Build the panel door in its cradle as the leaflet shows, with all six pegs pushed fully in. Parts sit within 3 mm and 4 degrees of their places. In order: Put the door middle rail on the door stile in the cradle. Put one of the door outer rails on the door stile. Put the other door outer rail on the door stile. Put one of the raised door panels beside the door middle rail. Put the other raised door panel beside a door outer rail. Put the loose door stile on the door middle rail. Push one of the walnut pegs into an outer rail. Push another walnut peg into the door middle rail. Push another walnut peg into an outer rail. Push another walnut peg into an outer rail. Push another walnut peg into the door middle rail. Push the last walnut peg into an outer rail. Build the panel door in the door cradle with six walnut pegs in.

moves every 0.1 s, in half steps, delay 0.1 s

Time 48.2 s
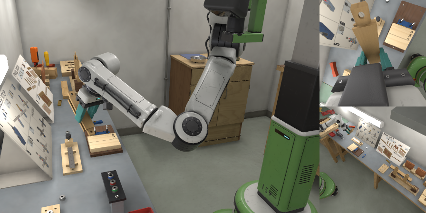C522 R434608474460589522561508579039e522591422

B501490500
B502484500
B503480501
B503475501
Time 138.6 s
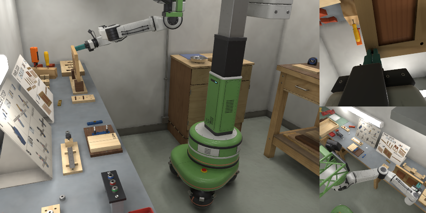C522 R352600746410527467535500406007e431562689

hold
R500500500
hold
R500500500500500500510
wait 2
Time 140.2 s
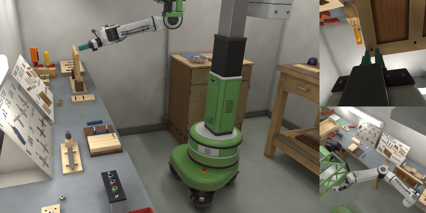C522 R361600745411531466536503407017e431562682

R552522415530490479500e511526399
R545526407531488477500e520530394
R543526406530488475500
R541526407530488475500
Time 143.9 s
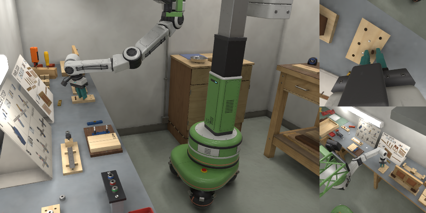C522 R391650635513597522587500450022e465584620

hold
hold
hold
R500500500
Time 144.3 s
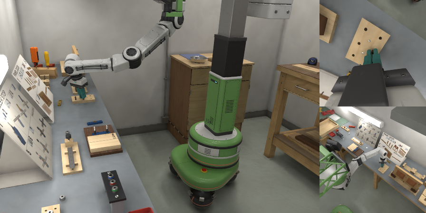C522 R391650635513597522587500450006e465584620

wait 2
R500478500
R500458504499502503500
R502448520493506513500e522494474
R502450538489510522500
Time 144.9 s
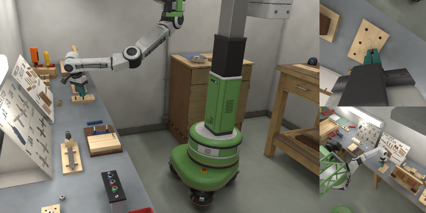C522 R390644636511597521586501449006e467583617

R502458546487514530500
R503468551488516532500
R502474554486516533500
R499474553485514531500
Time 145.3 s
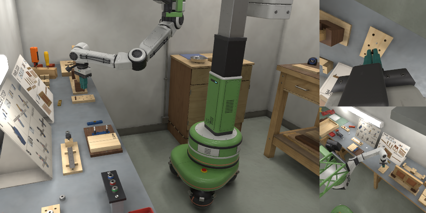C522 R391636645491599512579514440006e476586613

R497474554483514532500
R498472556483516532500
R499470557483516532500
R495470557483514532500
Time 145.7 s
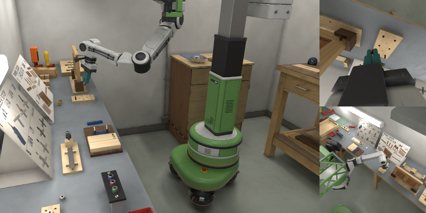C522 R391631655472596503569523431006e478588613

R494470560480512531500
R494470560480512531500
R493468563479512532500
R491466564478512530500
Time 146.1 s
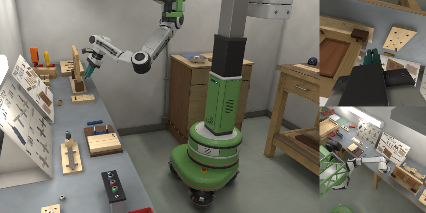C522 R390624670447585493554527420006e476589614

R489466567478512530500
R486464567478510530500
R485464569475508529500
R482464571475508529500
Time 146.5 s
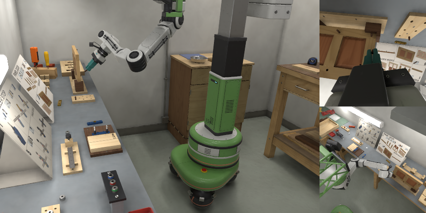C522 R387617684429569486541524412006e467587620

R479464575472506529500
R476462577472504529500
R473460581471502527500
R469460578471498527500
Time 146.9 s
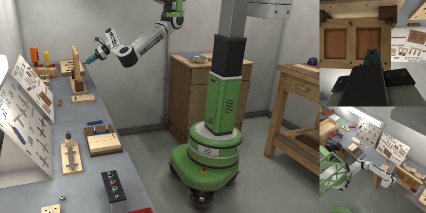C522 R383609700416549477534514407006e452583634

R463462575472496524500
R460466565475498521500
R461474542483498514500
R465484519490498510500
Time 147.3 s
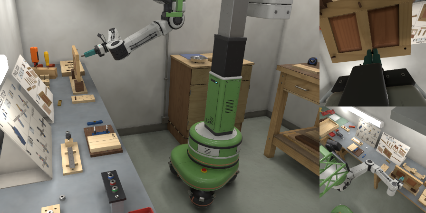C522 R375602714410530468534502406006e441578651

R478494505496500505500
R492498502
hold
hold
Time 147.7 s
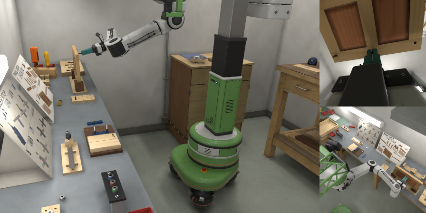C522 R371601716409526467534500406006e440577653

R496498497501500497500
R491496496502500495500
R487496493
R485498494501500497500
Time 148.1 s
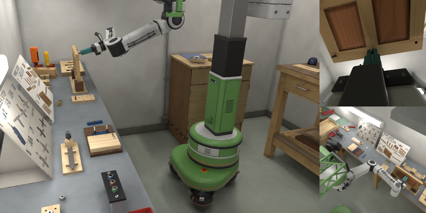C522 R369600715410528467535500406006e440577652

R485500494
R485500494
R485498494
R485498494
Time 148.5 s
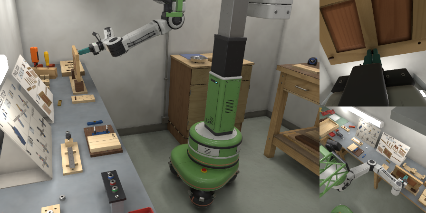C522 R366600714410529467535500406006e440576652

R485500494
R485500494502500499500
R488500495
R492500498
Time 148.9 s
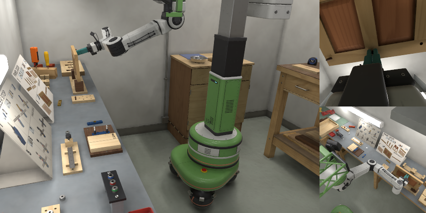C522 R363600713410530467535500406006e440576651

R500500500498500501500
R505500502497500504500
R509500504
R512500505499500503500
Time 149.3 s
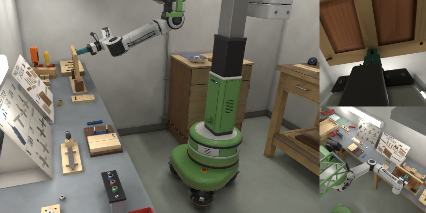C522 R364600713410528467535500406006e440576652

R508500502499500503500
hold
R500500500
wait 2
R500500500500500500510
